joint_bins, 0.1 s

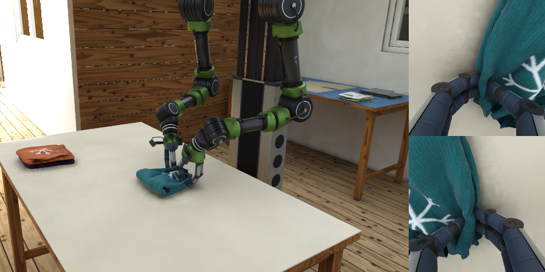R joints -20 -24 110 38 -54 123, 332 -57 21, 6 11 -99, -45 -89 -12, 4, tips 0 -20 144, 12 1 145, -12 0 146. L joints -16 -22 108 42 -60 115, 340 66 19, 5 -11 -99, 36 -92 12, 3, tips 0 20 143, 12 1 145, -12 -1 145. Torso joints 711. Base. Camera 1194 1069 609, -65 -70 -30, -74 67 3

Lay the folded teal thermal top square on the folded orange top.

128 128 129 128 127 129 0 128 128 128 128 128 128 128 128 128 128 128 130 128 127 129 0 128 128 128 128 128 128 128 128 128 128 128 128 128
